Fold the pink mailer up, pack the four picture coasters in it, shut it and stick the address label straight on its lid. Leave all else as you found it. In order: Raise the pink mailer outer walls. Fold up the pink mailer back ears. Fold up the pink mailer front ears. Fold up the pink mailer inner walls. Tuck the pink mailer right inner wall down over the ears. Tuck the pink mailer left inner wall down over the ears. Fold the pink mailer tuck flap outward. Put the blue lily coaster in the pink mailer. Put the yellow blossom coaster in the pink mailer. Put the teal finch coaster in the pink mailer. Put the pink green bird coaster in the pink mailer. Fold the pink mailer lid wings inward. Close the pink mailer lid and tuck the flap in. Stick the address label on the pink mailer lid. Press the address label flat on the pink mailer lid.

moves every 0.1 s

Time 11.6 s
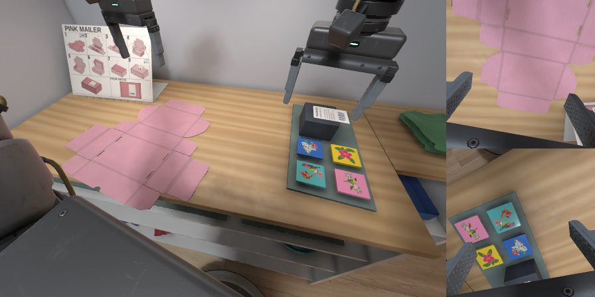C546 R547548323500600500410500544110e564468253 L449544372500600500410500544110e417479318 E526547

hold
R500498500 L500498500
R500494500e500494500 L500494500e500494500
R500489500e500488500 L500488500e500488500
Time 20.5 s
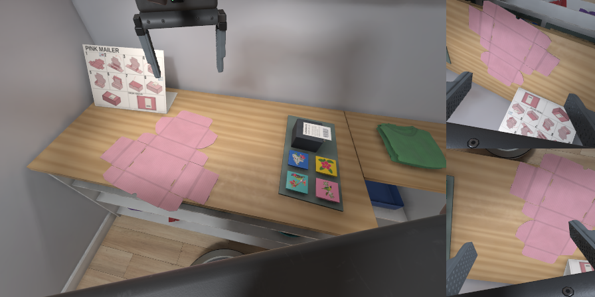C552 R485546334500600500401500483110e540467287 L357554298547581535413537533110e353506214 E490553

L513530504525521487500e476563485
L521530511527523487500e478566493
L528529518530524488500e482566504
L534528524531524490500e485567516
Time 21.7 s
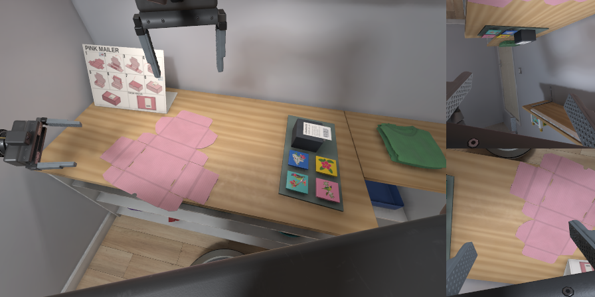C552 R485546334500600500401500483110e540466287 L402598331593530520491464593110e346568251 E490553

L550538528522521515500e521499560
L547535524522523517500e524492560
L542532522522524519500e527486558
L534528519522525520500e529479553
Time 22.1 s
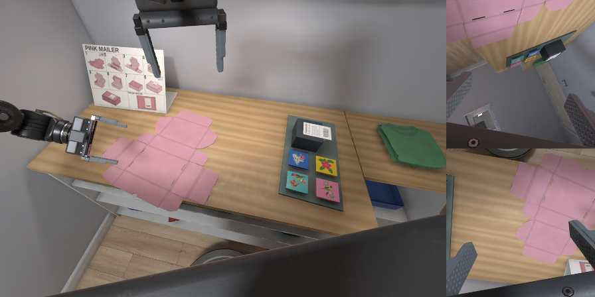C552 R485546334500600500401500483110e540466287 L421613342588547503530440574110e356566275 E490553

L525524517522526520500e530474548
L517521516521526520500e530470545
L508517516520526521500
L500511517519526522500
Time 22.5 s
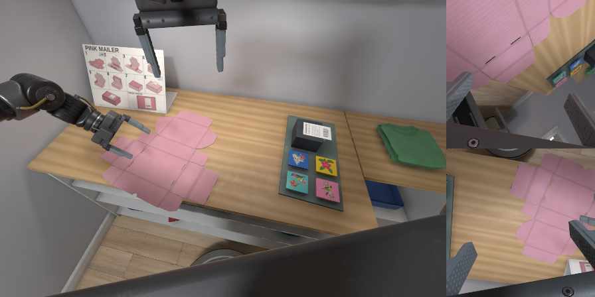C552 R485546334500600500401500483110e540466287 L429622349570571491568437537110e369555294 E490553

L493506517517525521500
L488501518515524521500e531465525
L483497518513522520500e530464520
L481493518512520519500e527467515
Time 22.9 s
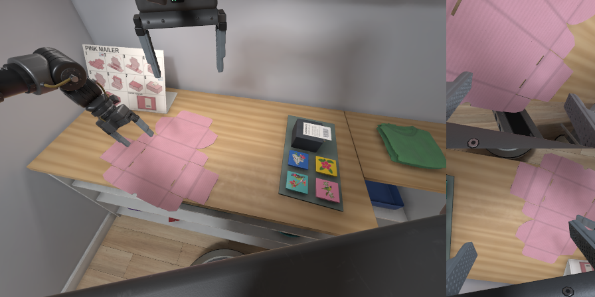C552 R485546334500600500401500483110e540467287 L424623356543590489590456497110e381541304 E490553

L480490517510518518500e525472512
L480487516509516516500e523472509
L481486514507514514500e520477507
L483486512506512513500e517481505
